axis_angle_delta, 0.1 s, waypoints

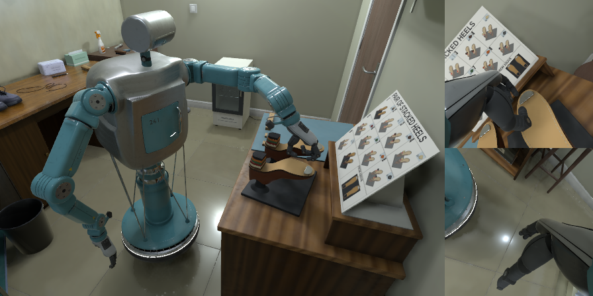R 108 -384 426, -49 -14 -86, 86 4 -50, 96, tips 15 -12 123, 21 106 124, 4 106 125. L 728 133 953, 2 0 -100, -98 -19 -2, 18, tips 17 -24 107, 17 -70 108, 6 -44 74. Base. Camera 959 -606 1476, -52 66 -55, 78 62 1

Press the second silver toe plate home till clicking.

right position: 0.0 0.0 0.0; thumb: 0.0 0.0 0.0; index: 0.0 0.0 0.0; middle: 0.0 0.0 0.0
left position: -3.4 2.5 3.2; rotation: -0.84 -0.15 -0.52 0.1; gripper: 2.4; thumb: 0.0 0.4 0.0; index: -0.1 -0.3 0.0; middle: 0.0 0.0 0.0
